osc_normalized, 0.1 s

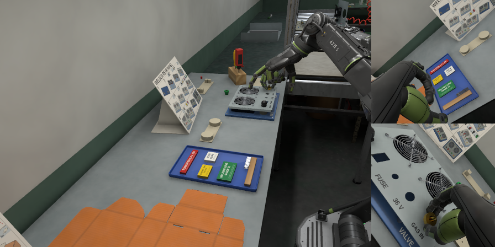R 492 -412 72, 1 0 -100, 92 40 1, 21, tips 14 29 124, 24 64 126, 6 66 126, -10 41 58, -22 40 52. L 403 265 329, -1 -1 -100, -100 1 1, 61, tips 14 -6 125, 19 -31 88, 4 -132 119, -9 -33 68, -19 -34 62. Base. Camera 339 1193 690, 35 -81 -47, -93 -36 -7

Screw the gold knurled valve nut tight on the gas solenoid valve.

[-0.002, 0.003, 0.002, -0.001, 0.001, -0.188, 0.88, 0.000, 0.000, 0.000, 0.000, 0.000, 0.000, 0.000, 0.000, 0.000, 0.001, 0.004, -0.007, 0.000, 0.000, 0.000, 0.000, 0.000, 0.000, 0.000, 0.000, 0.000, -0.27, 0.000, 0.000, 0.000, 0.000, 0.000, 0.000, 0.000, 0.000, 0.000, 0.000, 0.000, 0.000, 0.000, 0.000, 0.000, 0.000, 0.000, 0.000]
